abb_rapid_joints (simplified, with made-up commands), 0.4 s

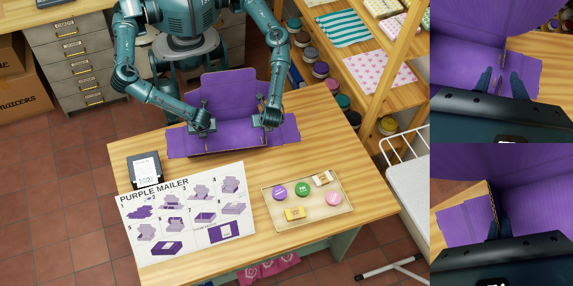R joints 90 16 -115 76 116 -73 -118, 439 -60 897, -34 7 -94, 19 98 1, 3. L joints 90 11 -111 41 117 -107 -160, 513 165 978, -53 9 -84, 15 99 1, 40. Torso joints 453. Base. Camera 1464 -265 2442, -52 13 -84, 29 96 -3
T_ROB_R: MoveAbsJ [89.5,16.2,-115.5,76.4,116.0,-72.8,-117.5], v10, fine, tool0;
T_ROB_R: g_MoveTo 2.6;
T_ROB_L: MoveAbsJ [89.8,10.6,-111.4,41.0,116.7,-106.9,-160.0], v10, fine, tool0;
T_ROB_L: g_MoveTo 40.0;
Set_torso [452.7];
Set_base [0.0,0.0,0.0];

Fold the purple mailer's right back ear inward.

T_ROB_R: MoveAbsJ [88.7,16.1,-116.2,76.3,115.1,-71.8,-117.4], v20, fine, tool0;
T_ROB_R: g_MoveTo 0.0;
T_ROB_L: MoveAbsJ [83.3,8.0,-111.1,34.8,113.3,-103.6,-163.3], v150, fine, tool0;
Set_base [0.0,-0.1,0.0];
